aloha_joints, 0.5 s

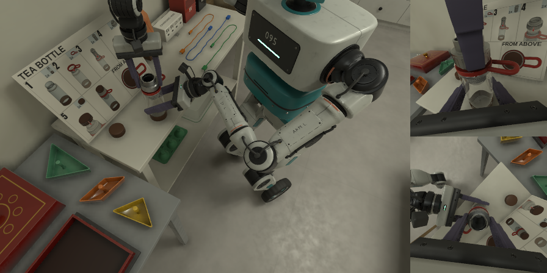R joints 116 36 -104 93 111 -90 -14, 479 -178 177, 0 0 -100, 93 -37 0, 62. L joints 56 1 -85 101 -2 -72 -110, 496 -188 71, 77 -46 -44, -51 -86 0, 67. Torso joints 293. Base. Camera 591 416 718, -26 -48 -84, -87 49 -1
[0.981, 0.025, -1.489, 1.765, -0.029, -1.257, -1.925, 0.53, 2.019, 0.635, -1.821, 1.618, 1.929, -1.579, -0.251, 0.49, 0.293, 0.000, 0.000, 0.000]

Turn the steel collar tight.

[0.983, 0.022, -1.488, 1.761, -0.022, -1.260, -1.928, 0.41, 2.102, 0.607, -1.947, 1.612, 2.001, -1.512, 0.835, 0.37, 0.293, 0.000, 0.000, 0.000]
